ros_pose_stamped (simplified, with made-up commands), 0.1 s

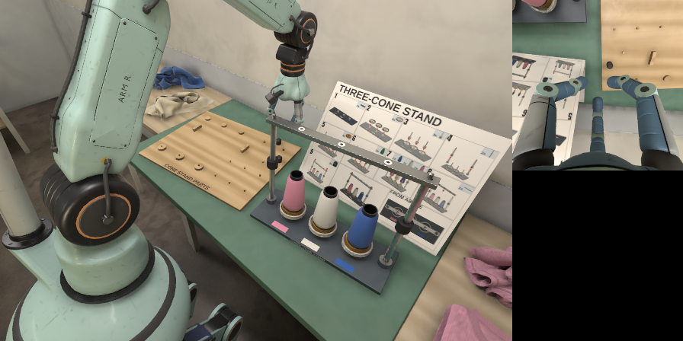R 471 -104 959, 1 0 -100, 58 82 0, 34, tips 0 -25 146, 22 13 147, -21 12 147. Base. Camera -157 -409 1397, 62 42 -66, 55 -84 -1
pose: {position: {x: 0.4707, y: -0.1036, z: 0.9594}, orientation: {x: 0.304, y: 0.953, z: 0.000, w: 0.005}}
gripper: {position: 0.0336}
thumb: {thumb_x: 0.0000, thumb_y: -0.0249, thumb_z: 0.1463}
index: {index_x: 0.0216, index_y: 0.0125, index_z: 0.1465}
middle: {middle_x: -0.0212, middle_y: 0.0125, middle_z: 0.1467}
base: {forward: 0.0000, left: 0.0000, turn_left: 0.000}

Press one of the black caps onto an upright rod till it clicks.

pose: {position: {x: 0.4838, y: -0.0795, z: 0.9174}, orientation: {x: 0.300, y: 0.954, z: 0.002, w: 0.003}}
gripper: {position: 0.0341}
thumb: {thumb_x: 0.0000, thumb_y: -0.0251, thumb_z: 0.1463}
index: {index_x: 0.0219, index_y: 0.0128, index_z: 0.1466}
middle: {middle_x: -0.0214, middle_y: 0.0127, middle_z: 0.1468}
base: {forward: 0.0000, left: -0.0001, turn_left: 0.000}
